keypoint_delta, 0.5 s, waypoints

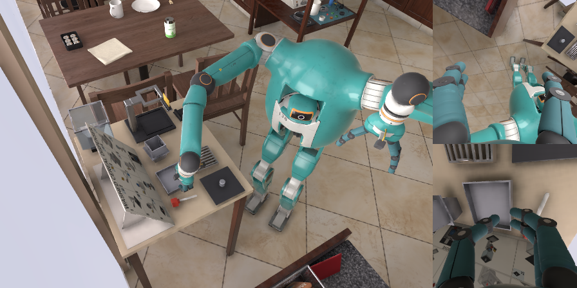R -96 1097 684, -18 94 27, 51 33 -79, 17, tips 0 -18 145, 12 17 147, -12 17 147. L 440 684 527, 0 100 0, -84 0 53, 126, tips 0 75 145, 12 -74 147, -12 -74 147. Base. Camera 1167, 3 78 62, 100 -4 0

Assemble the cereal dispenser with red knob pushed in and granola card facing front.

R498534501503502496499499503t500500500i500500500m500500500 L500500500 B500500500
